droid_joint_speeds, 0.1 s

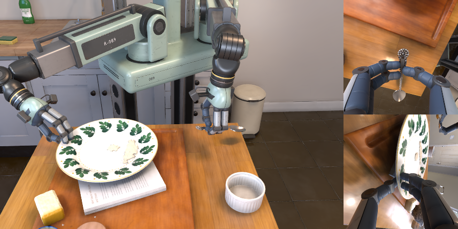R joints 83 83 88 52 -104 -112, 288 -570 993, 71 41 -57, 47 31 82, 0, tips 0 -10 145, 12 6 146, -12 6 146. L joints -38 95 174 8 -95 23, 494 -225 1007, -8 -11 -99, -96 28 5, 3, tips 0 12 130, 12 -9 130, -12 -6 131. Torso joints 688. Camera 1016 -707 1507, -70 47 -54, 56 83 0

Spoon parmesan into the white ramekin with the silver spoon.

[0.00, 0.00, 0.000, 0.00, 0.00, 0.00, 1.00, 0.000, 0.000, 0.000, 0.000, 0.000, 0.000, 0.000, 0.000, 0.000, 0.01, 0.04, -0.033, 0.26, 0.11, -0.63, 1.00, 0.000, 0.000, 0.000, 0.000, 0.000, 0.000, 0.000, 0.000, 0.000, 0.000]
